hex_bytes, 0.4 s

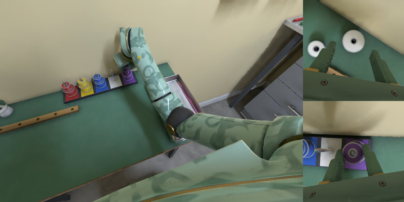R -117 434 467, -29 87 40, 81 0 58, 34. L -617 449 256, -32 87 38, 76 0 65, 63. Base. Head -20 57. Camera 523, 0 84 54, 100 0 0

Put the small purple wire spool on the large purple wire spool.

7BC802876800800800FFF8008008008008008006D7800800800800800
